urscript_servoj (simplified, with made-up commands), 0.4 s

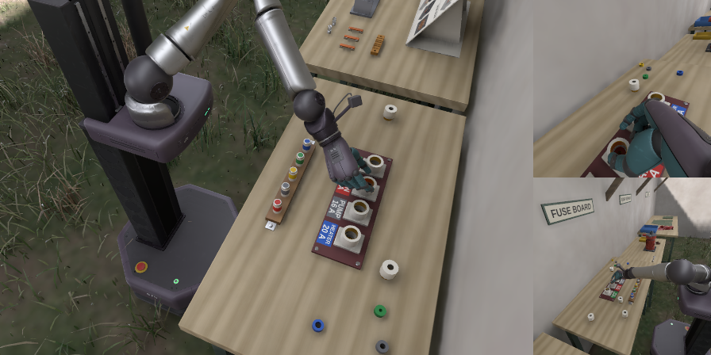R joints -60 62 -64 111 134 11 -12, 635 33 70, 65 26 -71, 35 -94 -2, 25, tips 15 19 125, 15 75 126, 6 43 74, -10 40 66, -21 39 59. Torso joints 655. Base. Camera 618 -614 848, -23 57 -79, 93 37 0
servoj([-1.0394, 1.0815, -1.1232, 1.9315, 2.3324, 0.1984, -0.2084])
rq_move(188)
set_thumb([0.015, 0.019, 0.125])
set_index([0.015, 0.075, 0.126])
set_middle([0.006, 0.043, 0.074])
set_ring([-0.010, 0.040, 0.066])
set_little([-0.021, 0.039, 0.059])
set_torso([0.655])
set_base([0.000, 0.000, 0.0000])

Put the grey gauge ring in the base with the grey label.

servoj([-0.8010, 1.1051, -1.1481, 1.8463, 2.2786, 0.2869, -0.2186])
rq_move(186)
set_thumb([0.015, 0.018, 0.125])
set_index([0.015, 0.076, 0.126])
set_little([-0.021, 0.039, 0.060])
